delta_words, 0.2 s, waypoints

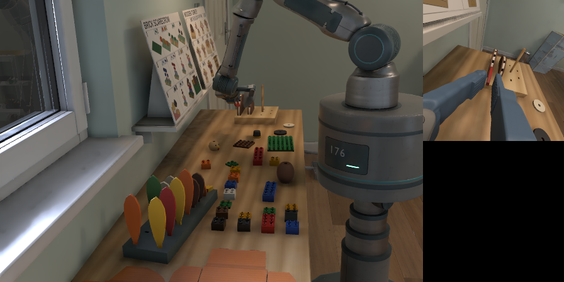R 85 434 1877, 19 42 89, 98 0 -21, 15. Base. Camera 569, -1 31 95, 100 4 0

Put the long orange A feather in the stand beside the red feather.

R left 7 up 13 near 29 tipaway 0 B500500500
